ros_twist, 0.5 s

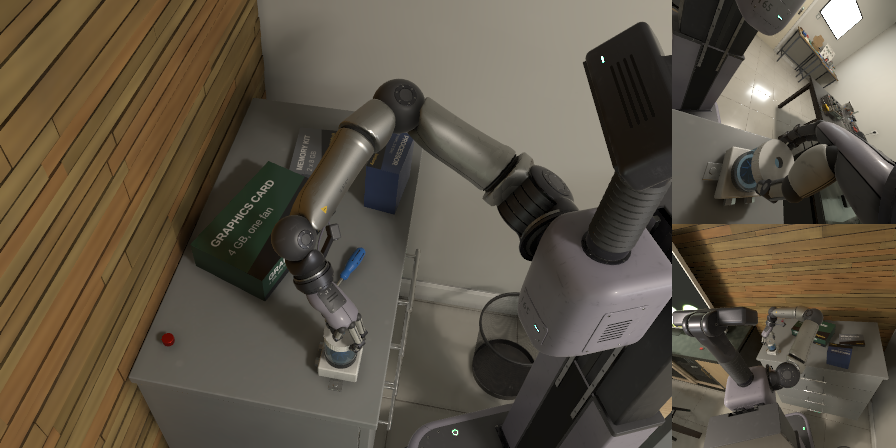R 425 -74 107, 1 -2 -100, -51 86 -2, 50, tips 13 8 104, 20 71 105, 5 71 105, -8 36 47. Base. Camera 569 465 1048, -15 -63 -76, -97 23 1

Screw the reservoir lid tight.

twist: {linear: {x: -0.001, y: 0.005, z: -0.002}, angular: {x: 0.00, y: 0.01, z: -1.90}}
gripper: {position: 0.036}
thumb: {thumb_x: -0.001, thumb_y: -0.014, thumb_z: 0.004}
index: {index_x: 0.000, index_y: 0.006, index_z: 0.001}
middle: {middle_x: 0.000, middle_y: 0.007, middle_z: 0.002}
ring: {ring_x: 0.000, ring_y: 0.000, ring_z: 0.000}
cmd_vel: {linear: {x: 0.000, y: 0.000}, angular: {z: 0.000}}
